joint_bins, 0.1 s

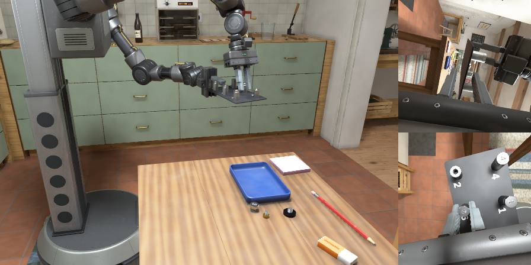R joints 109 19 -129 87 -74 7 48, 597 -310 128, 8 -33 -94, -97 -26 1, 19. L joints 29 -8 -37 73 -38 -2 -74, 537 -228 109, 26 -96 0, 0 0 100, 30. Torso joints 733. Camera 248 -1312 396, 17 91 -38, 98 -19 0

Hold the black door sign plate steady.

128 128 128 128 128 128 128 0 131 124 127 120 130 130 126 70 128
